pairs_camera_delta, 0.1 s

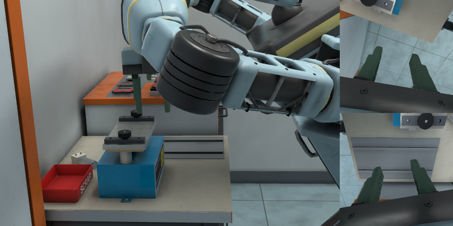R -26 -101 1286, 3 96 28, -99 7 -13, 46. L -34 -14 1004, 4 96 28, 100 -5 2, 46. Base. Camera 1290, -4 -96 -27

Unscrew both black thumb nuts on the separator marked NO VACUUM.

R: position x=-14 y=+13 z=-10 rotation rx=+0.9 ry=+22.0 rz=+6.8 | L: position x=-15 y=+4 z=+16 rotation rx=+0.9 ry=+23.4 rz=+7.2 | base forward=+0 left=+0 turn_left=+0.0
